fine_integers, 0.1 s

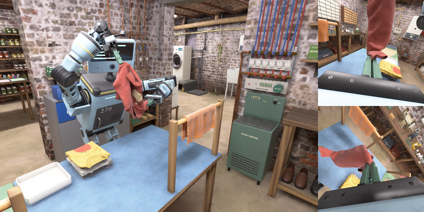R 530 -188 1391, 65 2 -76, 67 -48 56, 4. L 496 19 1117, 38 -92 -6, -92 -38 -1, 3. Base. Camera 1307 -733 1478, -65 69 -32, 73 69 1
52970,-18794,139102,22887,13640,8682,389,49632,1934,111744,15471,-10401,14590,294,0,0,0

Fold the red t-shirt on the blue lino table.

52483,-19725,137824,22894,14836,8901,0,49515,3492,113426,15559,-11364,13869,464,3,-27,0
